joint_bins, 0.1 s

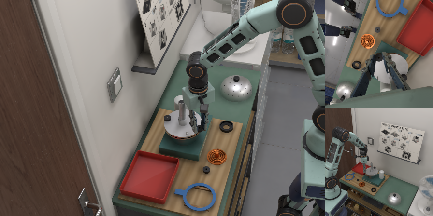R joints 22 22 17 115 -9 44 -126, 455 -58 1026, 1 0 -100, 80 60 0, 24. Torso joints 436. Base. Camera 257 1007 2188, 21 -68 -70, -97 -22 -8

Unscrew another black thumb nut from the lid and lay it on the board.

123 125 119 136 133 122 165 1 128 128 128 128
